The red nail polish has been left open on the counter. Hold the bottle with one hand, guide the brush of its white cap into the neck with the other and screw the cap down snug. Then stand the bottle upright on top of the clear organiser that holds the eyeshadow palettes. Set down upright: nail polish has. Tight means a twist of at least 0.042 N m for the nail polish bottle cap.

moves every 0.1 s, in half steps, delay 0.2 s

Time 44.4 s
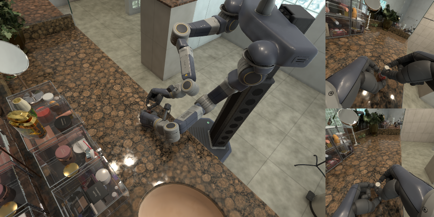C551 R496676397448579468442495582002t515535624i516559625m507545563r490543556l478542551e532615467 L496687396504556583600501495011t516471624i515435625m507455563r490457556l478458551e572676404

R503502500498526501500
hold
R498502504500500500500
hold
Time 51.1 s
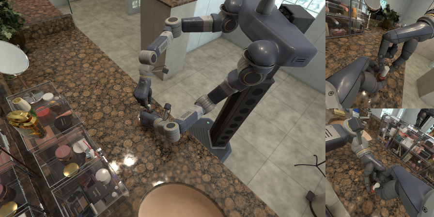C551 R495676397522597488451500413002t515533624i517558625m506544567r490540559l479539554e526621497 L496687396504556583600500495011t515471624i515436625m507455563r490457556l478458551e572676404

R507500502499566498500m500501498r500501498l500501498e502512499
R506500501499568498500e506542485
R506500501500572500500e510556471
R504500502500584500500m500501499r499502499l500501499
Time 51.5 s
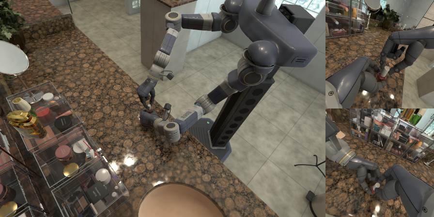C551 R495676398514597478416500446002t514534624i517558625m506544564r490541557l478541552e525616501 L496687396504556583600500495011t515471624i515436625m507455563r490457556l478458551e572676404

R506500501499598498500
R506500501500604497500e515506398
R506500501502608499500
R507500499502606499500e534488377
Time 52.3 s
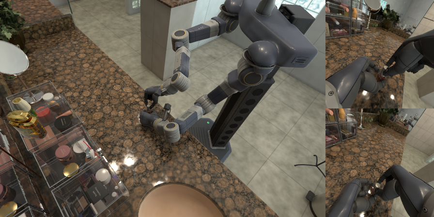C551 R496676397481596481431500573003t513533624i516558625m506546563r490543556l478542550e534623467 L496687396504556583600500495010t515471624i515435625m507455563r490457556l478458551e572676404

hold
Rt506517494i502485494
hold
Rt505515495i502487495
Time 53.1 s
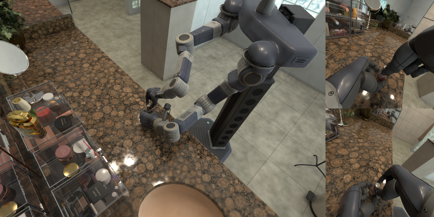C551 R496676397477596486446500584004t514533624i516558625m506546563r490543556l478542550e539623457 L496687396504556583600500495010t515471624i515435625m507455563r490457556l478458551e571676404

Rt501497500i500504500
Rt502495500i499506500m500498503r500499504l500499503
Rm500499503
Rt501499500m500500506r500498507l501498506
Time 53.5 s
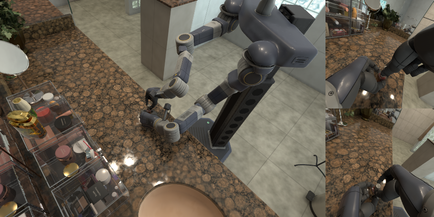C551 R496676398478596486447500584010t514529624i516562626m506545563r490543556l478542551e539623457 L496687396504556583600500495011t515471624i515435625m507455563r490457556l478458551e572676404

Rm500500504l501499503
Rm500498505r500501504
R501500502500488500500m500498504r500500502l500500502
R500500503500472500500m500500505r500500502e478498533
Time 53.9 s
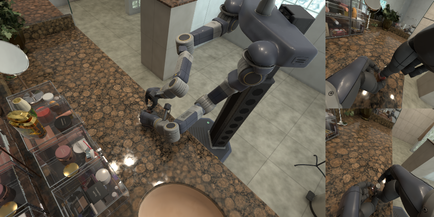C551 R496676398478597486447500585013t515527624i515566626m506544568r490541563l478540556e539623457 L496687396504556583600500495011t515471624i515435625m507455563r490457556l478458551e572676404

R498498504500446500500r500499502
R497498505500422500500m500501502l501500502
R497500505500408500500e458504607
R497498503500402500500e466498613
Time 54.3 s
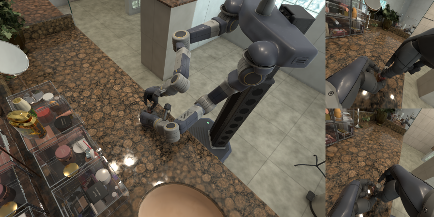C551 R496676397483597480424500565013t515527624i515566626m507543573r490541565l478540558e534623465 L496687396504556583600500495011t515471624i515435625m507455563r490457556l478458551e572676404

R498498501499398498500e474494611
R497498500499398498500 Lt502471489i506531486
R496498498498406501500e494498578
R497498497498418501500e496488552
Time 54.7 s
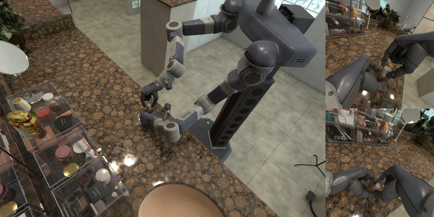C551 R495676398502597475400501496013t515527624i515566626m507543574r490541566l479540559e527623488 L496687396504556583600500495011t515471624i515435625m507455563r490457556l478458551e572676404

R497498497500426500500
R497496497497430500500
R497496497497432500500
R497498500498436501500
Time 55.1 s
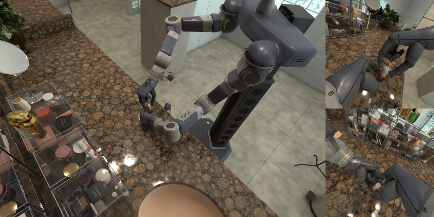C551 R495676397516597480420500439013t515527624i515566626m507543574r490541566l479540559e526621500 L496687396504556583600500495011t515471624i515436625m507455563r490457556l478458551e572676404

R500500497498444501500e503516475
R503500497500454500500
R503498497500472500500
hold
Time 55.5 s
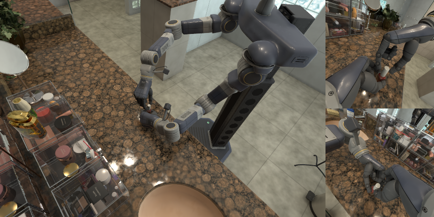C551 R495676397523596487454500411013t515527624i515566626m507543574r490541566l479540559e527625499 L496687396504556583600500495011t515471624i515436625m507455563r490457556l478458551e572676404

hold
hold
Rt500505500i500495500
hold
Ri500494500
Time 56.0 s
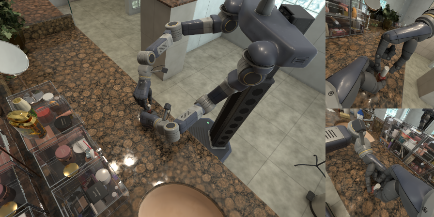C551 R495676397524596489461500408013t515527624i515566626m507543574r490541566l479540559e527626496 L496687396504556583600500495011t515471624i515436625m507455563r490457556l478458551e572676404

Rt500499500i500494500
Ri500494500
Ri501494500
Rt501505499i501495498
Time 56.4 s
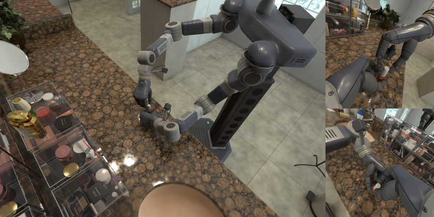C551 R495676397524596489461500408006t515530624i515560626m507543574r490541566l479540559e527626496 L496687396504556583600500495011t515471624i515436625m507455563r490457556l478458551e572676404

Rt501512497i502490496m500500498r500500498l500500499
Rt502518495i503484493m500500497r500500497l500500497
Rt502517495i503483493m500500497
R503498503500510500500t502517495m500500497r500500497
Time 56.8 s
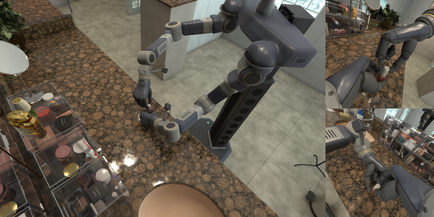C551 R495676397524596489461500408005t515530624i516557626m507544573r490541565l479540559e527626496 L496687396504556583600500494011t515471624i515436625m507455563r490457556l478458551e572676405

R503498503500528500500m500500497r500500497l501501498
R501498504501546502500m500500497l501501498
R504500505501558502500m500500497r500500497l501501498e499494521
R504500505500566500500m500500497l500500498e504516512
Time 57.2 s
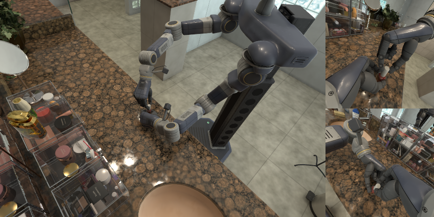C551 R495676397523596487453500412004t515531624i516557625m507544569r490540562l479540556e527626498 L496687396504556583600500494011t515471624i515436625m507455563r490457556l478458551e572676405

R504500505499570498500m500500497r500501497l500500498
R503500503500568500500
R503498503500558500500t506516495m500501497r500501498l500501498
R501498502498540501500
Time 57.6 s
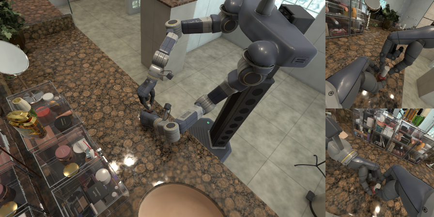C551 R495676397515597479418500443003t512532624i517557625m507544566r490541559l479541553e527626501 L496687396504556583600500494011t515471624i515436625m507455563r490457556l478458551e572676404

R501498502498520501500
Rt508516495r500501499
hold
hold
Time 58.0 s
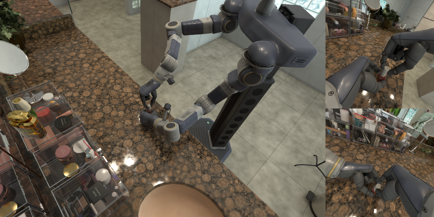C551 R495676397507596475405499470003t511532624i517557625m507545563r490541557l478541551e527627497 L496687396505556583600500494011t515471624i515436625m507455563r490457556l478458551e572676404

R501498502500514500500
R503498503500528500500t509516495i502484494r500501499
R503498503500532500500
R504498502500530500500
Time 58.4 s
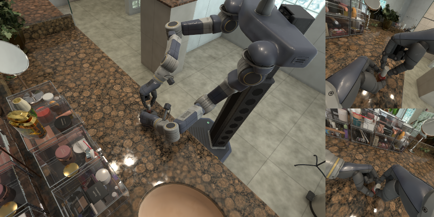C551 R495676397506596474403500474003t511533624i517557625m507545563r490542556l478542551e527627496 L496687396505556583600500494011t515471624i515436625m507455563r490457556l478458551e572676404

R501498502500520500500
R501498502t511516495 Lt503471489
hold
hold
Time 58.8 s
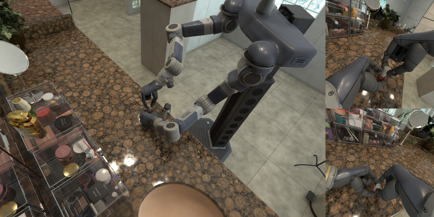C551 R495676397501596474400500494003t511533623i517557626m507545563r490543556l478542551e528628492 L496687396505556583600500494010t515471624i515436625m507455563r490457556l478458551e572676404

R503500503500520500500
R504500502500540500500e504494461
R506498501500546500500
R504498502500544500500t513516495i501485494
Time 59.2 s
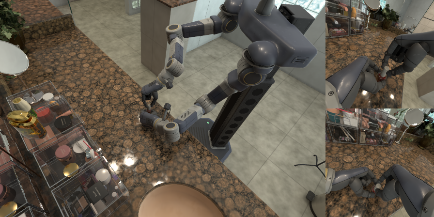C551 R495676397499596473400500504003t511533623i517557626m507545563r490543556l478542551e528628490 L496687397505556583600500494010t515471624i515436625m507455563r490457556l478458551e572676404

R503500503500528500500
R503500503
hold
hold
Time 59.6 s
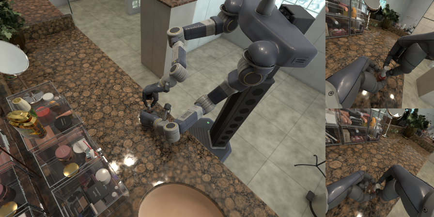C551 R495676398492596475404500529003t511533624i516556625m507545563r490543556l478542551e529627482 L496687396505556583600500494010t514471624i516436625m507455563r490457556l478458551e572676404

hold
Rt510512497i502489496
Rt503504499i500496499
Rt500499500i500501500
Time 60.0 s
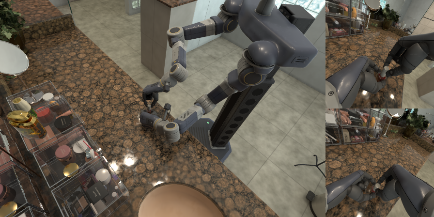C551 R496676398492596475404500529003t512533624i516556625m507545563r490543556l478542551e529627482 L496687396505556583600500494010t514471624i516436625m507455563r490457556l478458551e571676404

Rt500498500i499502500
Rt501496500i500503499
Rt502495500i500504499
Rt502494500i499508499m500499505r500498504l500500503
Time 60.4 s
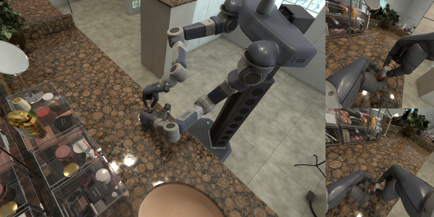C551 R496676398492596474404500529006t510531624i516559626m507545563r490543556l478542551e529627482 L496687396505556583600500494011t515471624i515436625m507455563r490457556l478458551e572676404

Rt503498500i499507500m500499504l500499503
R501498502500496500500t502500501i499504501m500499508r500498507l501498506
R498498501500476500500t502501501
R498498501500452500500m499501504l500500503e489496550
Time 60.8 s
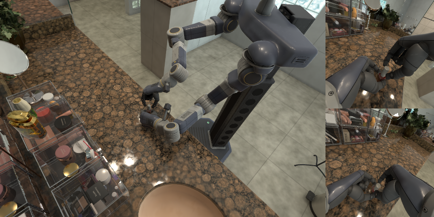C551 R496676397492596475404500528014t513526624i515566625m507544567r490541559l478541554e529627481 L496687396504556583600500494011t515471624i515436625m507455563r490457556l478458551e572676404

R497498503500440500500m499500502r500500502l500500502
R497498503500442500500m500500502r500500502l500500502
R500498503498462501500m500500502
Rm500500502r500500502
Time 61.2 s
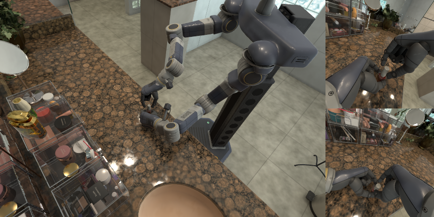C551 R495676397502597474400500493013t515527625i515567626m506543572r490540564l478540558e528627490 L496687396504556583600500495011t515471624i515436625m507455563r490457556l478458551e572676404

hold
hold
Rt501505500i501494500
Rt501506500i501493500
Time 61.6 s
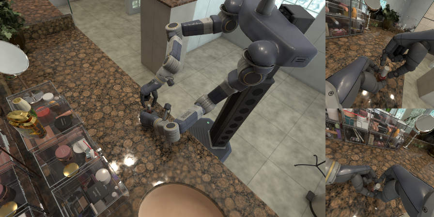C551 R495676397504596474402500482013t515527625i515567626m506543574r490540566l478540559e527628495 L496687396504556583600500495011t515471624i515436625m507455563r490457556l478458551e572676404

Ri501493500
Ri501493500
Rt500500499i501493500
Rt500502499i500497499
